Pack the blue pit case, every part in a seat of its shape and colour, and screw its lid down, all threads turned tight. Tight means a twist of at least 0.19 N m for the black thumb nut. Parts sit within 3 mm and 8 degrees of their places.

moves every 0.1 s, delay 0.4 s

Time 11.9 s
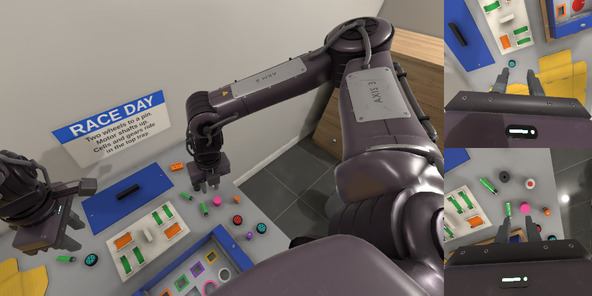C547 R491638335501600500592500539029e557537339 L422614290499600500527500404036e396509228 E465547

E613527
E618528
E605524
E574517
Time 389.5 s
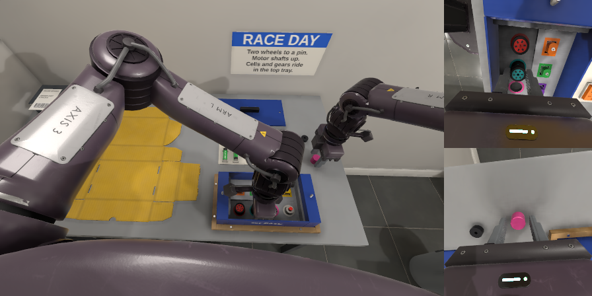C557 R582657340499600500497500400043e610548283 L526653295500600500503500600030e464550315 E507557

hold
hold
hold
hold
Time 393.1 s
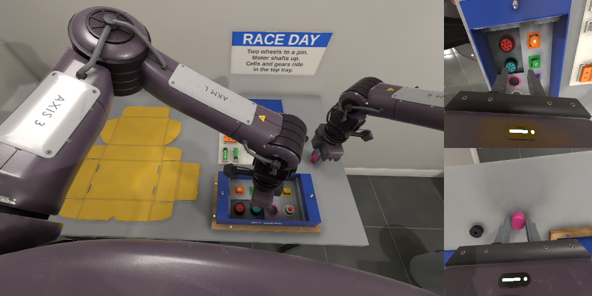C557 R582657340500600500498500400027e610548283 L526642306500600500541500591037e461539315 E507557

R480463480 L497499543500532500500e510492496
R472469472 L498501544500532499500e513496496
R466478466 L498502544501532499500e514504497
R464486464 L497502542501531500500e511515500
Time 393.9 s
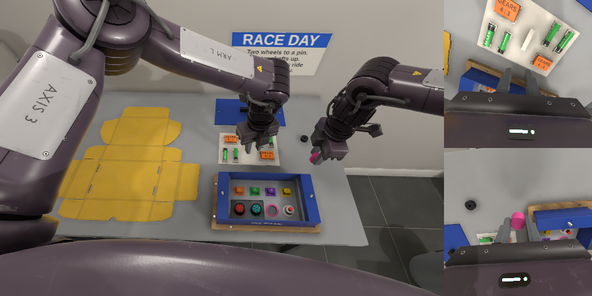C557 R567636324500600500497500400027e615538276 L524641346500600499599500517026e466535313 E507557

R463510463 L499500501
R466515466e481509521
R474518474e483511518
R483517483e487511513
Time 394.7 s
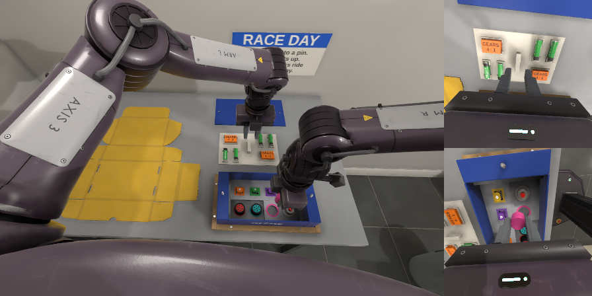C557 R539644296500600500498500400027e604543288 L524642353500600500600500498026e469539313 E507557

R499499499
hold
hold
hold
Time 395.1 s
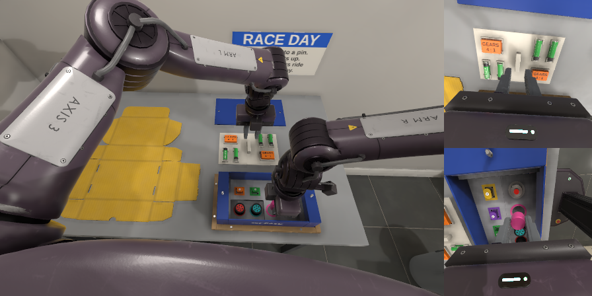C557 R541647293500600500498500400027e606545287 L527643351500600500600500498026e471540312 E507557

hold
hold
hold
hold
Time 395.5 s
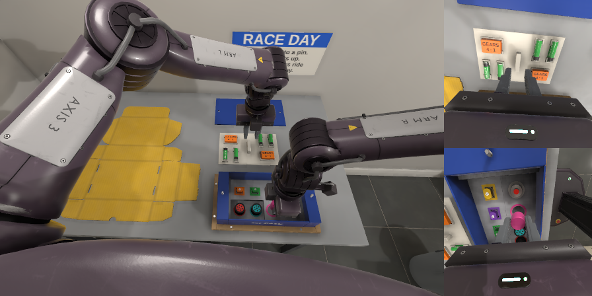C557 R541647293500600500498500400027e606545287 L527643351500600500600500498026e471540312 E507557

hold
hold
hold
hold
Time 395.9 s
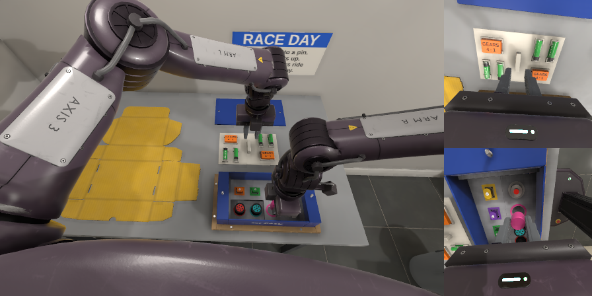C557 R541647293500600500498500400027e606545287 L527643351500600500600500498026e471540312 E507557

hold
hold
hold
hold
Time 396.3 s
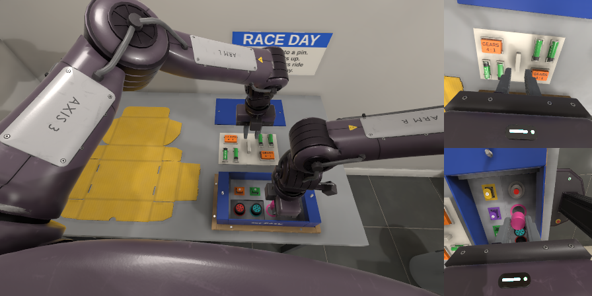C557 R541647293500600500498500400027e606545287 L527643351500600500600500498026e471540312 E507557

hold
hold
hold
hold
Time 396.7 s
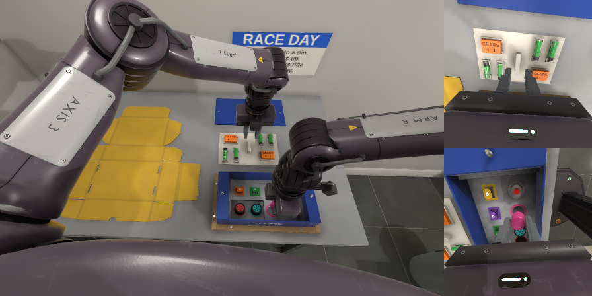C557 R541647293500600500498500400027e606545287 L527643351500600500600500498026e471540312 E507557

hold
hold
hold
hold
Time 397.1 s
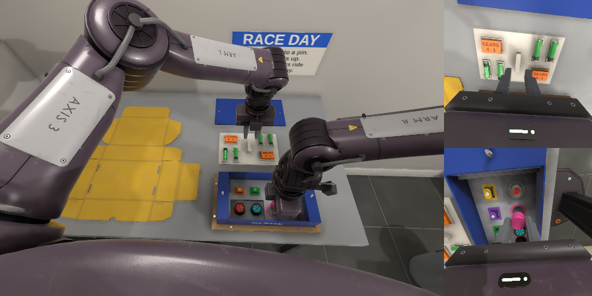C557 R541647293500600500498500400027e606545287 L527643351500600500600500498026e471540312 E507557

hold
hold
hold
hold
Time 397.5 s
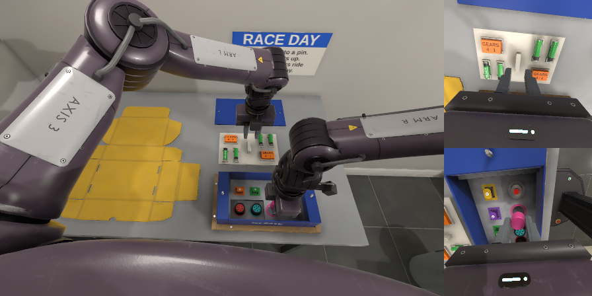C557 R541647293500600500498500400027e606545287 L527643351500600500600500498026e471540312 E507557

hold
hold
hold
hold
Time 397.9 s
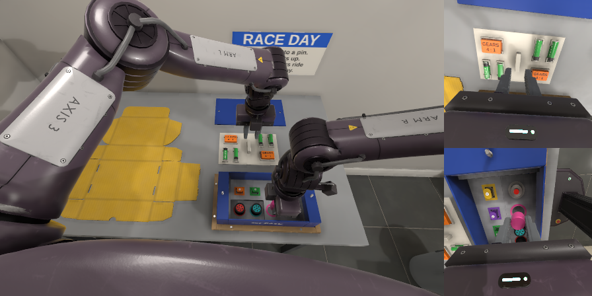C557 R541647293500600500498500400027e606545287 L527643351500600500600500498026e471540312 E507557

hold
hold
hold
hold
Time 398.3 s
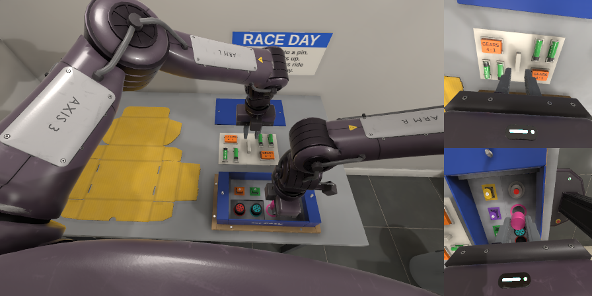C557 R541647293500600500498500400027e606545287 L527643351500600500600500498026e471540312 E507557

hold
hold
hold
hold
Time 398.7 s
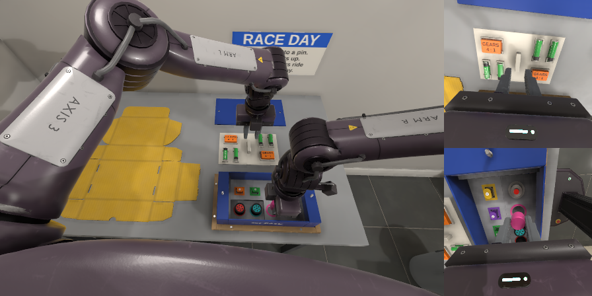C557 R541647293500600500498500400027e606545287 L527643351500600500600500498026e471540312 E507557

hold
hold
hold
hold
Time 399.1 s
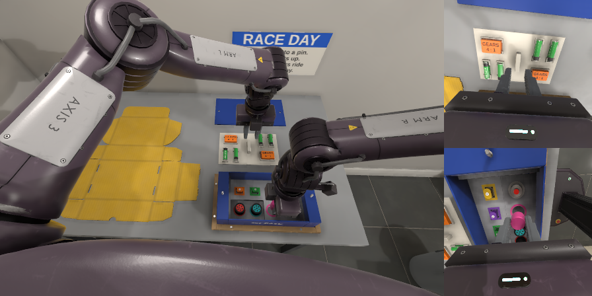C557 R541647293500600500498500400027e606545287 L527643351500600500600500498026e471540312 E507557

hold
hold
hold
hold
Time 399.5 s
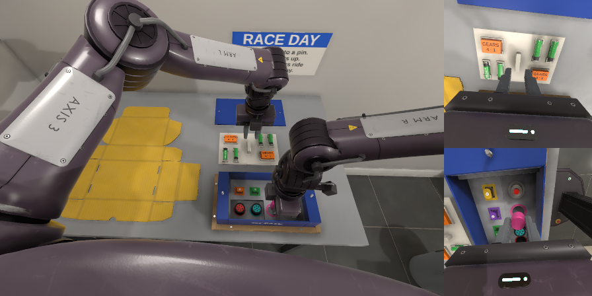C557 R541647293500600500498500400027e606545287 L527643351500600500600500498026e471540312 E507557

hold
hold
hold
hold
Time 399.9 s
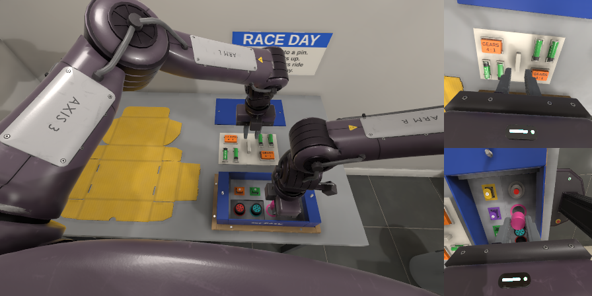C557 R541647293500600500498500400027e606545287 L527643351500600500600500498026e471540312 E507557

hold
hold
hold
hold
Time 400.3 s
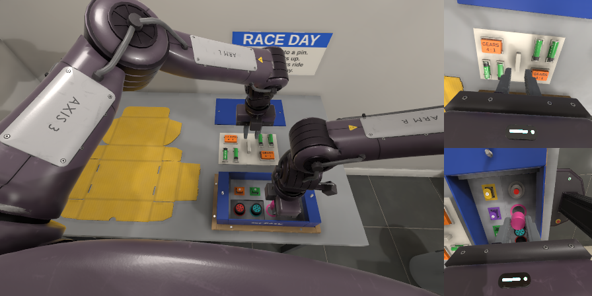C557 R541647293500600500498500400027e606545287 L527643351500600500600500498026e471540312 E507557

hold
hold
hold
hold
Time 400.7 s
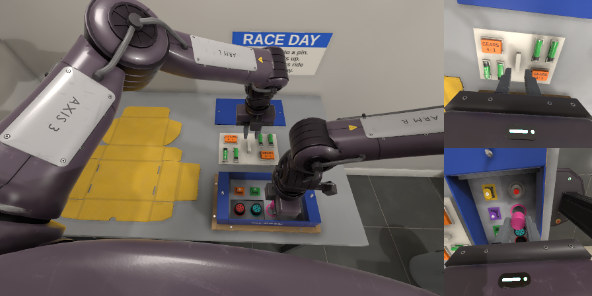C557 R541647293500600500498500400027e606545287 L527643351500600500600500498026e471540312 E507557

hold
hold
hold
hold
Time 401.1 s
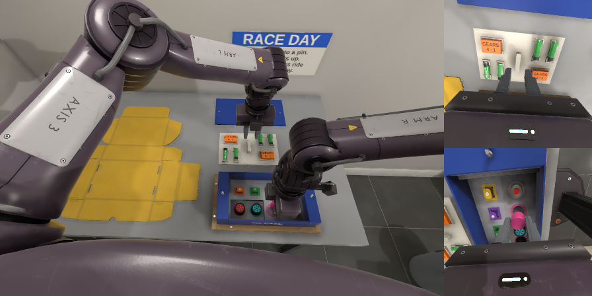C557 R541647293500600500498500400027e606545287 L527643351500600500600500498026e471540312 E507557

hold
hold
hold
hold
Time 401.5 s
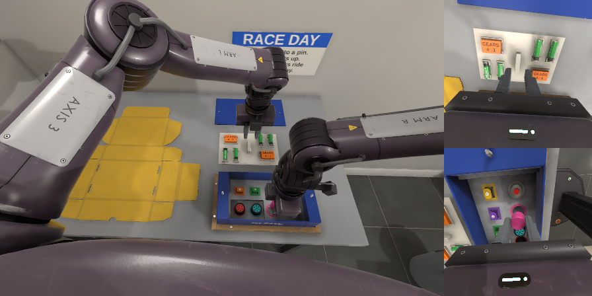C557 R541647293500600500498500400027e606545287 L527643351500600500600500498026e471540312 E507557

hold
hold
hold
hold
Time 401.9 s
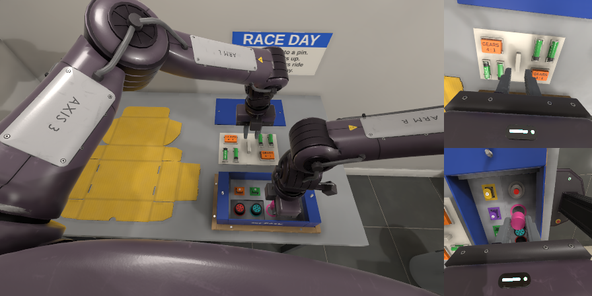C557 R541647293500600500498500400027e606545287 L527643351500600500600500498026e471540312 E507557

hold
hold
hold
hold
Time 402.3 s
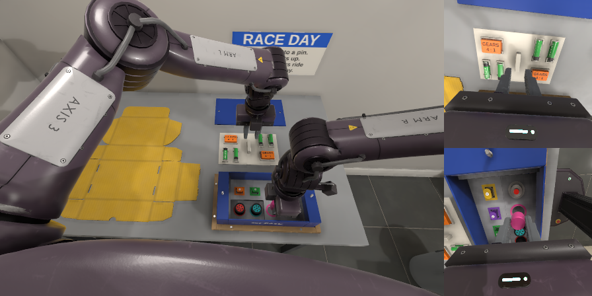C557 R541647293500600500498500400027e606545287 L527643351500600500600500498026e471540312 E507557

hold
hold
hold
hold
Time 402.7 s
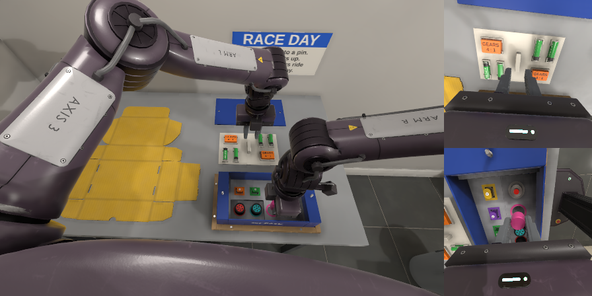C557 R541647293500600500498500400027e606545287 L527643351500600500600500498026e471540312 E507557

hold
hold
hold
hold
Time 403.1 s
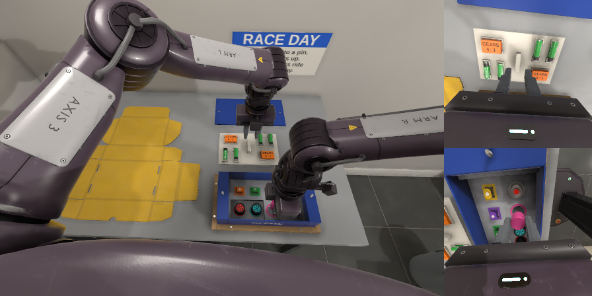C557 R541647293500600500498500400027e606545287 L527643351500600500600500498026e471540312 E507557

hold
hold
hold
hold
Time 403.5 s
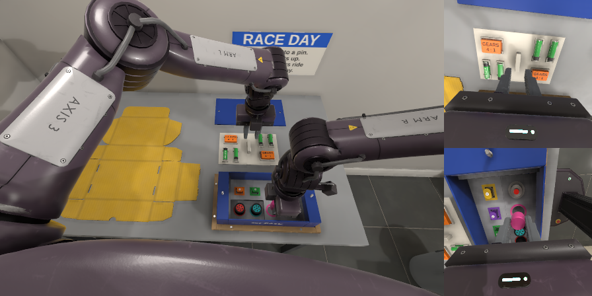C557 R541647293500600500498500400027e606545287 L527643351500600500600500498026e471540312 E507557

hold
hold
hold
hold
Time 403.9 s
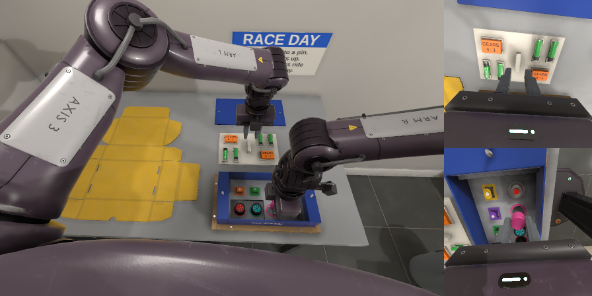C557 R541647293500600500498500400027e606545287 L527643351500600500600500498026e471540312 E507557

hold
hold
hold
hold
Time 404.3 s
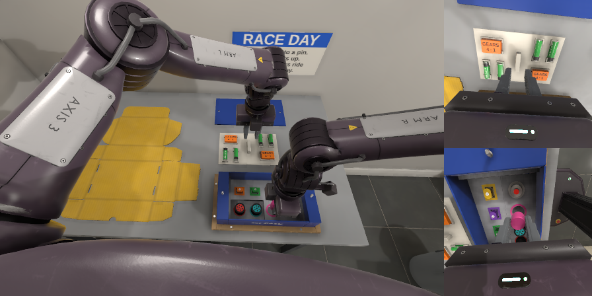C557 R541647293500600500498500400027e606545287 L527643351500600500600500498026e471540312 E507557

hold
hold
hold
hold
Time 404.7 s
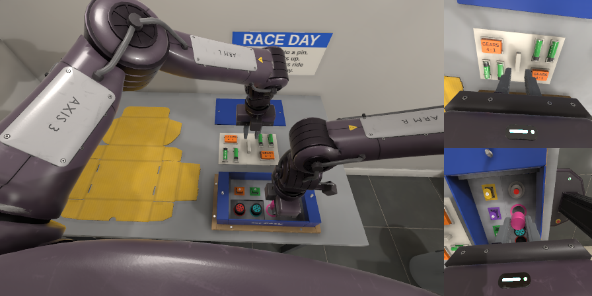C557 R541647293500600500498500400027e606545287 L527643351500600500600500498026e471540312 E507557

hold
hold
hold
hold
